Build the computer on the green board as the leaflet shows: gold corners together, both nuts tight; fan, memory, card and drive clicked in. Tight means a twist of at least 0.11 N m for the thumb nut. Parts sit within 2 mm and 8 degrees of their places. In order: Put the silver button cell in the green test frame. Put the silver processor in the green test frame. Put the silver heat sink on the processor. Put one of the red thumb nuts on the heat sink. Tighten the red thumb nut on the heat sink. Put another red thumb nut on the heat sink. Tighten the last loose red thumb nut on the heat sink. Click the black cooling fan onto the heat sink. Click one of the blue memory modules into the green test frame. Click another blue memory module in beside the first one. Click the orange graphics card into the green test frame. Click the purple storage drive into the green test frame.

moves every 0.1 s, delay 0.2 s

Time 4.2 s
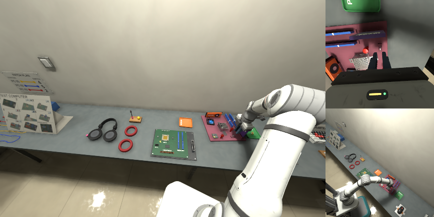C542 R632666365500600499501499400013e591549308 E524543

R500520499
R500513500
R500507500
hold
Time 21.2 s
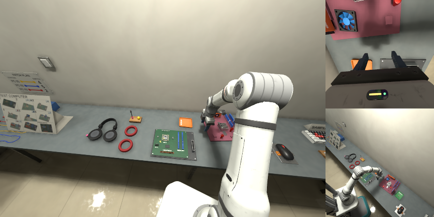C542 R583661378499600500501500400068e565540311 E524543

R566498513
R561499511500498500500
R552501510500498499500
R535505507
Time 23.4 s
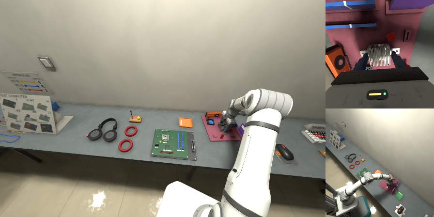C542 R620674384500600500506500400068e585558320 E524543

hold
hold
hold
hold
hold
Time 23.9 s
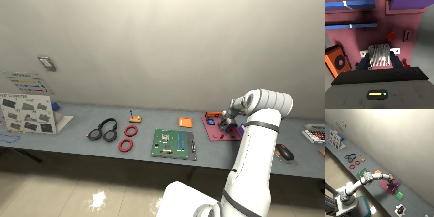C542 R620674384500600500506500400057e585558320 E524543

R500500500500500500492
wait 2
R499494500
R497486500
R489474498500496500500
R478467495500492500500
R462467492500487500500
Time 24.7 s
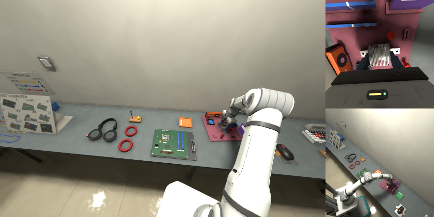C542 R619671384500600500506500400057e585557319 E524543

R449474490500483500500
R440483489499479500500
R437489488499478501500
R435494487500477501500
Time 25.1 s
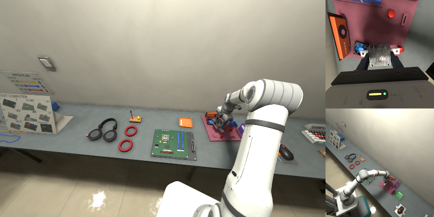C542 R603659381500600500526500403057e576546313 E524543

R435497487500477501500
R434498487500477500500
R435498487500477500500
R435498487500477501500
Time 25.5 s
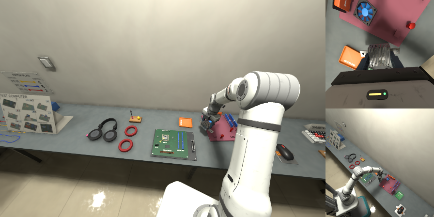C542 R574657376500600500559500419057e559537308 E524543

R435498487500477501500
R435499487499478501500
R435499487500477500500
R435498488500477500500
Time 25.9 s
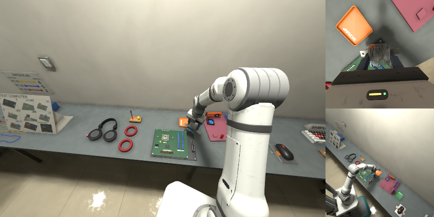C542 R551657371500600500579500439057e550534305 E524543

R435499488500477501500
R437501488499478501500
R441505488499480501500
R450511490500483501500
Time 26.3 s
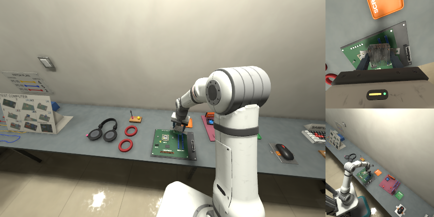C542 R521657366500600499596500471057e535532302 E524543

R461517493500487501500
R477518496500492500500
R489515499500496500500
R497509500
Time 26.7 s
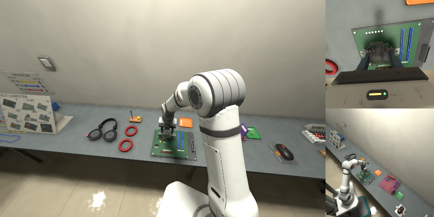C542 R506662363500600499599500489057e528534303 E524543

R500503500
hold
hold
hold
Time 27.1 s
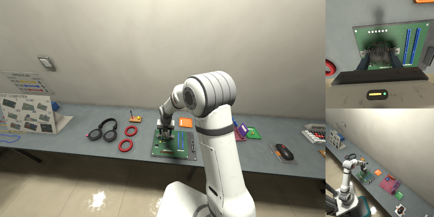C542 R504665362500600499600500491057e525537305 E524543

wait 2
R500502500
R501504500501500500500
R501506501
R501506501
R500507500
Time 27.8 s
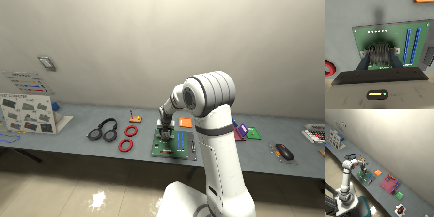C542 R505666362500600500600500491057e525537306 E524543

R500508500
R500508499
R500507500
R500504500
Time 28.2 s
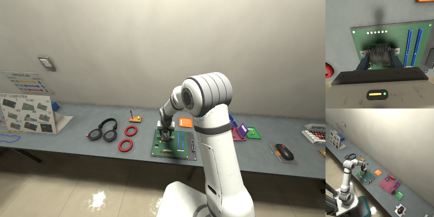C542 R505669363500600500600500491057e525538307 E524543

hold
hold
R500501500500500500510
R500501500500500500509
hold
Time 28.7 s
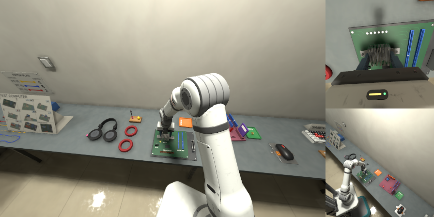C542 R505671363500600500600500491057e524539308 E524543

hold
hold
hold
hold
hold
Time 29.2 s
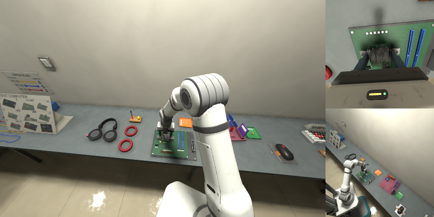C542 R505671363500600500600500491066e524540308 E524543

R500493500
R502484500500499500500
R507471500500497500500
R515462499500493500500
R530461500500486500500
R545468500500479500463
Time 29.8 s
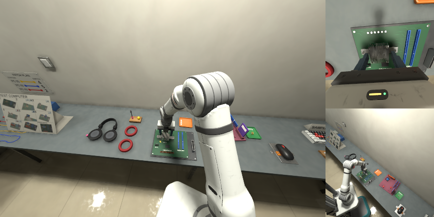C542 R506665363500600500600500492066e526536305 E524543

R558482500500474500500
R564494500500471499500
R567503500500469499500
R568507501500469499500
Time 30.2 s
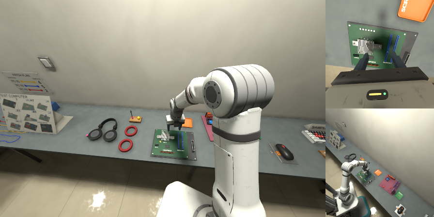C542 R525652363499600500597501523060e539529297 E524543

R568508500500469499500
R568508500500469499500
R568508500500468499500
R568509500500468499500
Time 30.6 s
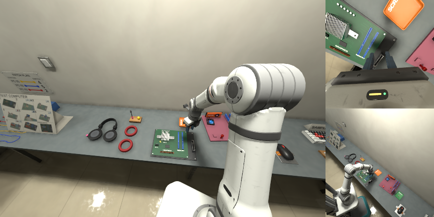C542 R552655362499600499578501562029e551529298 E524543

R568509500500469499500
R568508501500469498500
R567508501500469498500
R564508501500471499500
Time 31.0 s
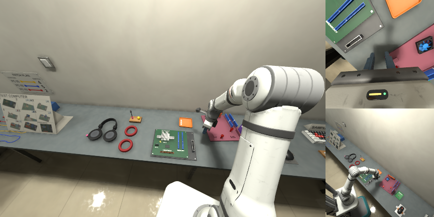C542 R576657362499600499550501587029e560532300 E524543

R555508500500475499500
R544509500500480499500
R528510501500487499500
R515510500500493499500
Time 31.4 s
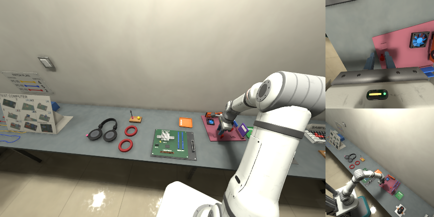C542 R601661362500600499512501599029e573536303 E524543

R506507500
hold
R500500500500500500500
hold
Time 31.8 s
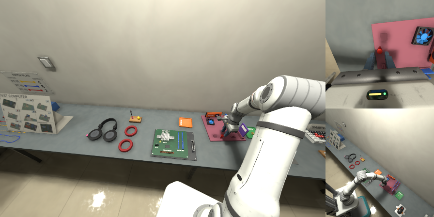C542 R609664362501600499499501600029e578540305 E524543

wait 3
R499503500
R499508500501499500500
R498514500
R499518499
R499517499
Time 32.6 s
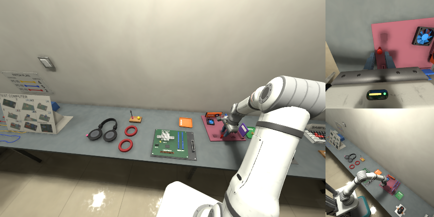C542 R609666362501600499499501600029e578540306 E524543

R500512500
hold
hold
hold
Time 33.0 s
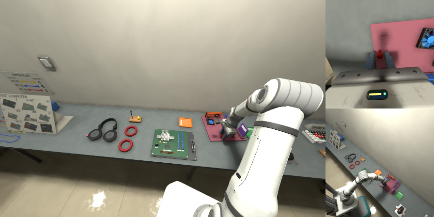C542 R608672362500600500498500600029e579543308 E524543

R500500500500500500471
hold
hold
hold
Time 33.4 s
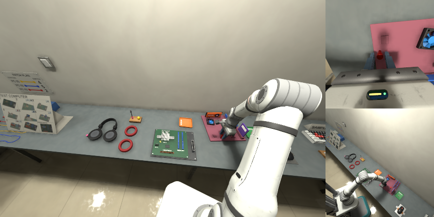C542 R608673362501600500498500600023e580544309 E524543

hold
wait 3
R499493500
R497486500500499500500
R490476500500495500500
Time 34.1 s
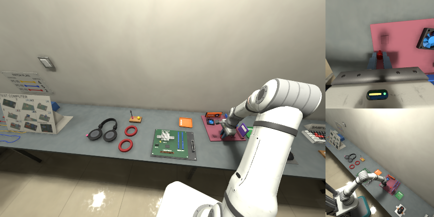C542 R608673362501600500498500600017e580544309 E524543

R479470499500490500500
R463470499500482500500
R449476498500475500500
R440484499500471500500
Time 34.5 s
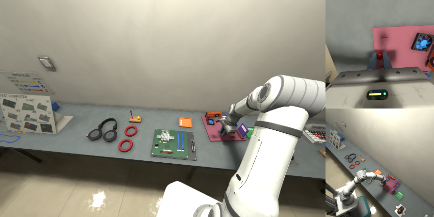C542 R603663362501600500489500599017e572536303 E524543

R436490499499469501500
R435496499499468501500
R434499499500467501500
R434501499500467500500
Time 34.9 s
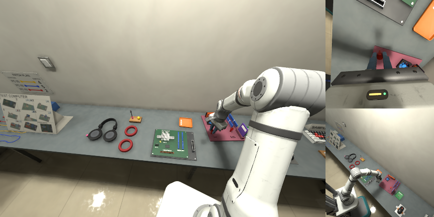C542 R579657362501600499450501586017e560531300 E524543

R433501499500468500500
R433501499500468501500
R434501499500468501500
R437501499500468501500
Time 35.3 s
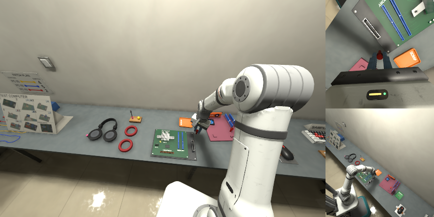C542 R552657362501600500417501555017e547529299 E524543

R440503499500470500500
R449508499500475501500
R460512500500481501500
R476514500500488501500
